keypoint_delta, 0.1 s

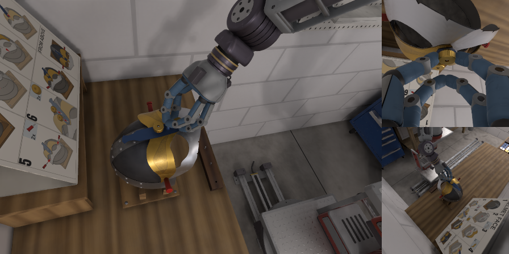R 25 421 286, -50 79 -36, 59 0 -81, 17, tips 19 -14 145, 18 19 145, -18 5 145, -18 -4 145. Base. Camera 702, 13 83 54, 99 -15 0

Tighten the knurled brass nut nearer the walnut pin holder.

R507499489497500517471500537t500534479i500452467m500457462r500543462 B500500500
